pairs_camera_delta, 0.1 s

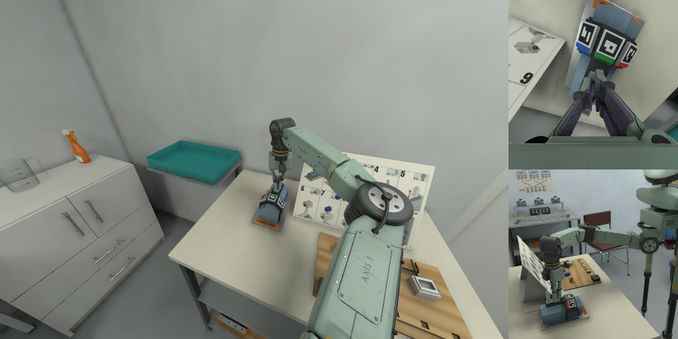R 99 66 718, 0 85 53, -100 0 1, 4. Base. Camera 1360, 0 -85 -53

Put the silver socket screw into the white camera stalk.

position x=+0 y=+1 z=+0 rotation rx=+0.0 ry=+10.6 rz=+6.6 grip=-4 | base forward=+0 left=+0 turn_left=+0.0
